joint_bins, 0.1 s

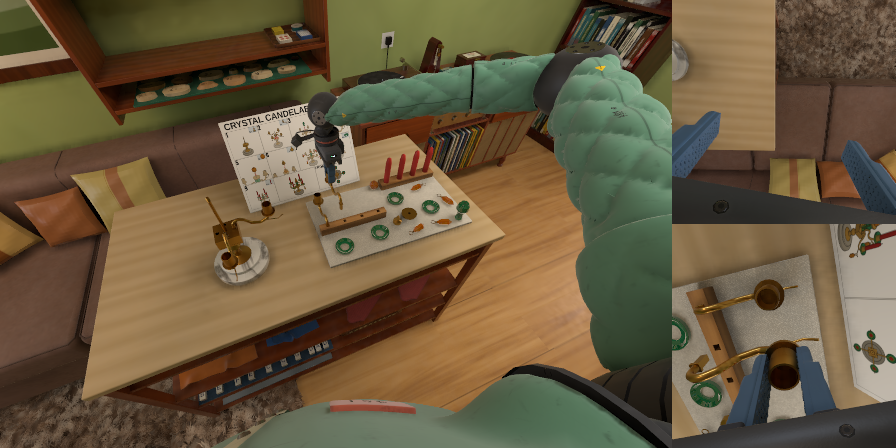R joints 91 33 -107 96 -89 77 -37, 788 -135 141, -6 -1 -100, 98 18 -6, 24. L joints 21 109 -8 110 114 -95 16, 538 597 556, 0 0 -100, 0 100 0, 110. Torso joints 747. Base. Head -9 50. Camera 137 -67 705, 63 -8 -78, -16 -99 -3

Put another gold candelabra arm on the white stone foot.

129 122 130 124 130 130 129 1 128 128 128 128 128 128 128 255 128 128 128 128 128 128
